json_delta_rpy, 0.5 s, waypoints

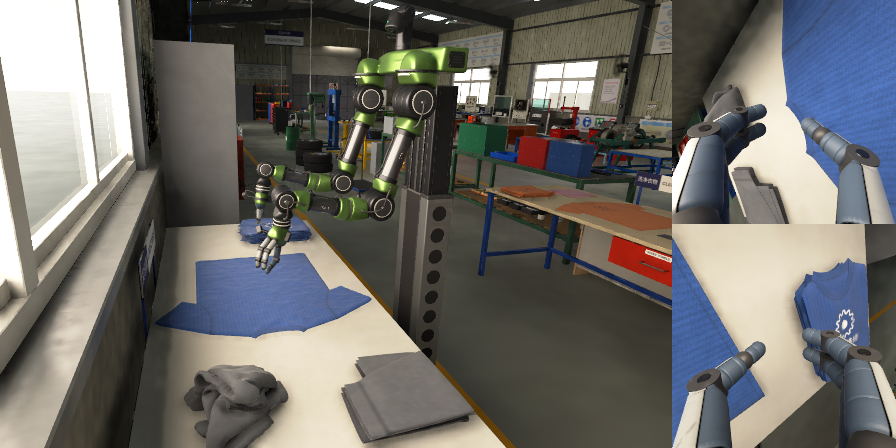R 547 -331 186, 2 -51 -86, -24 -84 49, 40, tips 0 -29 145, 12 28 146, -12 28 146. L 614 293 189, 47 41 -79, -46 -64 -61, 38, tips 0 28 145, 12 -27 146, -12 -27 146. Base. Camera 814 1664 746, -29 -91 -28, -95 30 3

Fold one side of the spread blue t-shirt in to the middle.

{"right": {"position": {"x": -59.0, "y": 10.3, "z": -18.1}, "rotation": {"roll": 7.1, "pitch": -4.4, "yaw": -19.2}, "grip": 0.33, "thumb": {"thumb_x": 0.0, "thumb_y": -0.8, "thumb_z": 0.1}, "index": {"index_x": 0.0, "index_y": 0.6, "index_z": 0.1}, "middle": {"middle_x": 0.0, "middle_y": 0.6, "middle_z": 0.1}}, "left": {"position": {"x": -116.2, "y": 17.1, "z": -27.9}, "rotation": {"roll": -9.3, "pitch": -3.3, "yaw": 33.7}, "grip": 0.33, "thumb": {"thumb_x": 0.0, "thumb_y": 2.3, "thumb_z": 0.4}, "index": {"index_x": 0.0, "index_y": -2.0, "index_z": 0.0}, "middle": {"middle_x": 0.0, "middle_y": -2.0, "middle_z": 0.0}}, "base": {"forward": -0.1, "left": 0.0, "turn_left": 0.0}}
